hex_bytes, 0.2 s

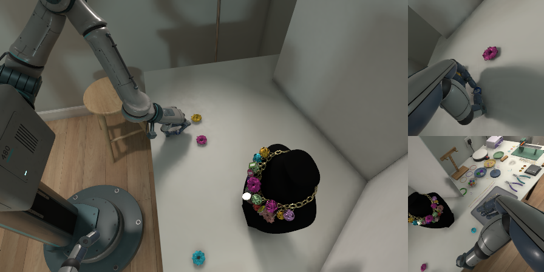R -125 413 38, 34 62 71, 64 40 -66, 93, tips 15 -10 122, 21 103 119, 4 105 123, -13 105 119, -28 101 98. L -94 765 518, 2 100 2, -90 2 -44, 0, tips 18 -32 104, 19 -62 105, 7 -32 73, -8 -29 67, -17 -31 59. Camera 764, 1 84 55, 100 -1 0

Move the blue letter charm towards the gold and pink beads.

800800800800800800000800800800800800800800800800800800800800800800800800800800800800E1B7F98628147F177F8018017FA82C8008008217F77FB816
